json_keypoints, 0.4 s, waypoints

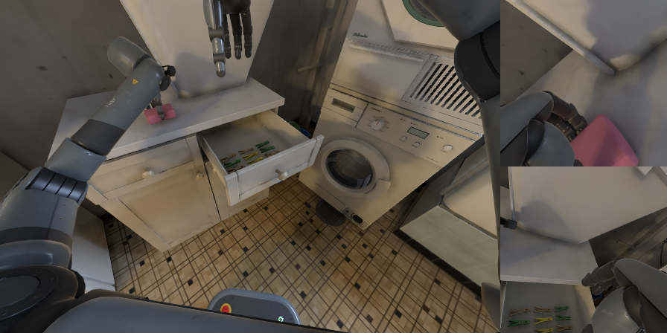R 513 103 419, 0 0 -100, 100 0 0, 96, tips 17 -13 122, 29 106 124, 6 107 125, -18 107 121. L 663 418 203, 0 1 -100, -79 -61 0, 48, tips 17 -10 124, 26 -76 125, 6 -74 125, -15 -70 122. Camera 129 10 522, 67 8 -74, 12 -99 0
{"right": {"points": [512.9, 103.2, 539.2, 454.8, 103.2, 419.2, 570.8, 103.3, 419.1], "thumb": [16.8, -12.7, 121.9], "index": [29.1, 105.9, 123.5], "middle": [5.6, 107.0, 124.6], "ring": [-18.0, 106.8, 121.1]}, "left": {"points": [663.3, 417.0, 323.3, 635.7, 397.5, 203.2, 689.8, 438.8, 203.4], "thumb": [16.9, -10.1, 124.0], "index": [26.1, -75.7, 125.2], "middle": [5.6, -73.5, 124.7], "ring": [-14.6, -69.7, 121.7]}}

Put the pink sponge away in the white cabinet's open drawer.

{"right": {"points": [512.7, 103.7, 539.3, 454.6, 103.7, 419.4, 570.6, 103.8, 419.2]}, "left": {"points": [655.9, 411.8, 322.1, 633.6, 396.8, 202.3, 674.7, 428.4, 201.9], "thumb": [17.0, -16.3, 123.9], "index": [26.1, -72.7, 124.8], "middle": [5.6, -72.0, 124.5], "ring": [-14.9, -68.1, 120.7]}}
